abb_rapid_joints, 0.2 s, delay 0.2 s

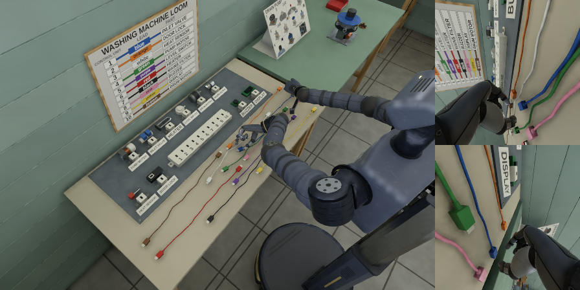R joints 46 31 -62 57 -7 -49 25, 698 -400 42, 19 -74 -65, 97 25 0, 16, tips 15 25 124, 15 69 125, 6 43 74, -10 40 66, -21 39 59. L joints 57 -11 -96 40 17 -99 61, 574 78 42, -19 74 -64, -97 -25 0, 15, tips 15 -25 124, 15 -68 125, 6 -43 74, -10 -40 66, -21 -39 59. Torso joints 783. Base. Camera -16 679 1194, 46 -36 -81, -58 -81 3
T_ROB_R: MoveAbsJ [45.8,31.4,-62.1,56.8,-6.6,-48.7,24.8], vmax, fine, tool0;
T_ROB_R: g_MoveTo 15.8;
T_ROB_R: Set_thumb [14.8,25.2,124.3];
T_ROB_R: Set_index [15.0,68.9,125.3];
T_ROB_R: Set_middle [6.4,43.1,74.0];
T_ROB_R: Set_ring [-9.9,40.4,66.3];
T_ROB_R: Set_little [-21.5,39.3,59.5];
T_ROB_L: MoveAbsJ [57.4,-10.8,-95.7,40.1,16.6,-99.0,61.0], vmax, fine, tool0;
T_ROB_L: g_MoveTo 15.3;
T_ROB_L: Set_thumb [15.0,-25.5,124.3];
T_ROB_L: Set_index [14.8,-68.3,125.3];
T_ROB_L: Set_middle [6.2,-43.1,73.6];
T_ROB_L: Set_ring [-9.7,-40.5,65.8];
T_ROB_L: Set_little [-21.0,-39.1,59.5];
Set_torso [782.6];
Set_base [0.0,0.0,0.0];

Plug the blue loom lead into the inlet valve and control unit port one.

T_ROB_R: MoveAbsJ [45.7,31.4,-62.1,56.9,-6.7,-48.8,24.9], vmax, fine, tool0;
T_ROB_R: g_MoveTo 15.5;
T_ROB_R: Set_thumb [14.8,25.2,124.6];
T_ROB_R: Set_index [14.9,68.4,125.3];
T_ROB_R: Set_middle [6.4,43.1,74.2];
T_ROB_R: Set_ring [-9.9,40.4,66.5];
T_ROB_R: Set_little [-21.5,39.3,59.8];
T_ROB_L: MoveAbsJ [57.4,-8.6,-96.6,44.9,15.7,-98.8,60.5], vmax, fine, tool0;
T_ROB_L: g_MoveTo 15.1;
T_ROB_L: Set_thumb [14.8,-25.5,124.5];
T_ROB_L: Set_index [14.7,-68.0,125.3];
T_ROB_L: Set_middle [6.3,-43.5,73.4];
T_ROB_L: Set_ring [-9.7,-40.5,65.2];
T_ROB_L: Set_little [-20.7,-39.2,59.6];
